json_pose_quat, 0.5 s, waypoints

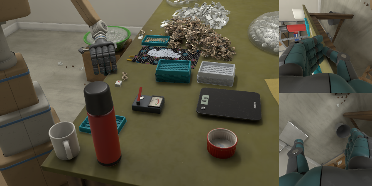R 662 -241 872, 0 0 -100, 0 100 0, 156, tips 0 -96 181, 43 93 184, 14 93 184, -14 93 184, -43 93 184. L 124 414 740, 86 -28 -43, -40 15 -90, 0, tips 0 1 177, 43 -19 183, 14 -19 183, -14 -19 183, -43 -19 183. Camera 1270 36 1413, -75 35 -56, 47 88 -7
{"right": {"position": [0.662, -0.241, 0.872], "rotation": [0.001, 0.000, -1.000, 0.001], "gripper": 0.156, "thumb": [0.000, -0.096, 0.181], "index": [0.043, 0.093, 0.184], "middle": [0.014, 0.093, 0.184], "ring": [-0.014, 0.093, 0.184], "little": [-0.043, 0.093, 0.184]}, "left": {"position": [0.124, 0.414, 0.740], "rotation": [0.320, -0.487, 0.689, -0.430], "gripper": 0.000, "thumb": [0.000, 0.001, 0.177], "index": [0.043, -0.019, 0.183], "middle": [0.014, -0.019, 0.183], "ring": [-0.014, -0.019, 0.183], "little": [-0.043, -0.019, 0.183]}}

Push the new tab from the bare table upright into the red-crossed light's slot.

{"left": {"position": [0.123, 0.414, 0.740], "thumb": [0.000, 0.000, 0.177], "index": [0.043, -0.017, 0.183], "middle": [0.014, -0.017, 0.183], "ring": [-0.014, -0.018, 0.182], "little": [-0.043, -0.017, 0.183]}}
